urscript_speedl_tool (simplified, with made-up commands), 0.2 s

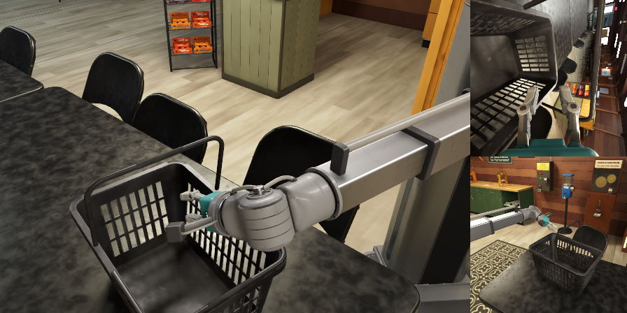R -81 481 549, -63 44 64, -22 -89 40, 28. Camera 1578, 0 56 83, 100 0 0

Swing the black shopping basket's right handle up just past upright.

speedl(in_tool([-0.002, -0.139, -0.050, 0.64, 0.22, 0.18]), a=5)
rq_move(152)
